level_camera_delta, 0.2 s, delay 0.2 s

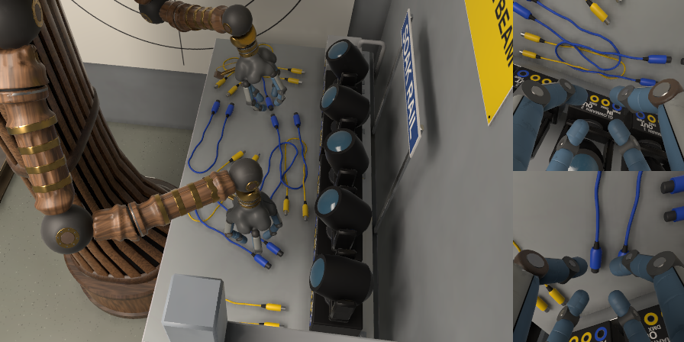R 16 1265 648, 9 99 -7, 98 -8 18, 44, tips 0 -32 179, 32 0 179, 0 31 179, -31 0 179. L 55 1136 1052, 33 94 -14, -77 35 53, 43, tips 0 32 179, 31 0 178, 0 -31 178, -31 0 179. Base. Camera 1391, 1 82 57, 100 -2 0

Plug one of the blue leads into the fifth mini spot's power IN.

R509508488499506498499t500500500i500500501m500500501r500500500 L500500500500500500499t500500500i500500500m500500500r499500500 B500500500
